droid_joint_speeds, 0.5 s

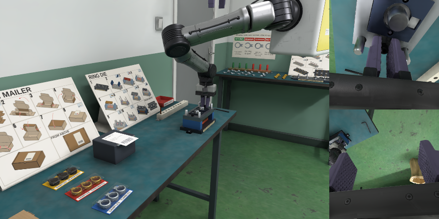R joints 123 24 -108 69 119 -98 42, 598 -170 1394, 0 0 -100, 0 -100 0, 94. L joints 72 45 -115 119 58 -65 -162, 364 197 893, 0 0 -100, 91 42 0, 12. Torso joints 462. Base. Camera -418 1217 1271, 69 -65 -31, -68 -73 0

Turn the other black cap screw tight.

[0.00, 0.00, 0.00, 0.00, 0.00, 0.00, 0.00, 0.00, 0.00, 0.00, 0.01, 0.00, 0.00, -0.01, 0.02, 0.71, 0.000, 0.000, 0.000, 0.000]
